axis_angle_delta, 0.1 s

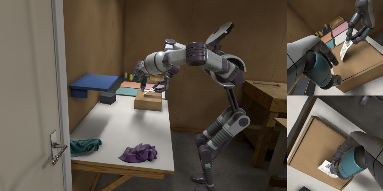R 594 -36 1001, 89 -1 -45, -45 1 -89, 0, tips 22 48 153, 30 65 154, 6 63 154. L 691 128 1043, 1 -20 -98, -2 98 -20, 30, tips 21 -33 153, 30 -83 154, 6 -84 154. Base. Camera 603 1715 1509, 5 -95 -32, -99 -7 7

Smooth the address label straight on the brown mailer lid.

right position: -0.5 0.0 -0.2; rotation: -0.21 0.97 -0.08 0.1; thumb: 0.2 0.7 -0.2; index: 0.0 -0.4 -0.2; middle: 0.0 -0.2 -0.1
left position: 0.0 -0.3 -0.1; rotation: -0.42 0.03 -0.91 0.8; gripper: 3.0; thumb: 0.0 0.0 0.0; index: 0.0 0.0 0.0; middle: 0.0 0.1 0.0
base: 0.0 0.0 0.0
